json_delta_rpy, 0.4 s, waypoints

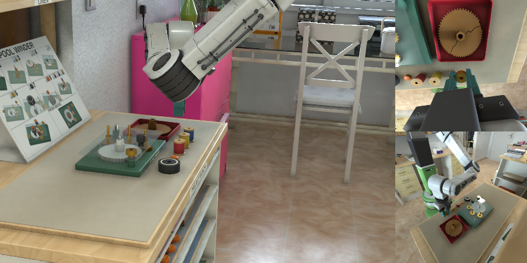R 649 -233 93, 0 0 -100, 10 -99 0, 25. Base. Camera 281 1294 554, 19 -93 -32, -98 -21 3

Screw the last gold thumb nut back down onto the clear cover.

{"arm": {"position": {"x": 75.9, "y": 56.8, "z": 7.4}, "rotation": {"roll": 0.5, "pitch": 0.1, "yaw": 46.4}, "grip": 0.00}, "base": {"forward": -0.1, "left": 0.0, "turn_left": 0.0}}
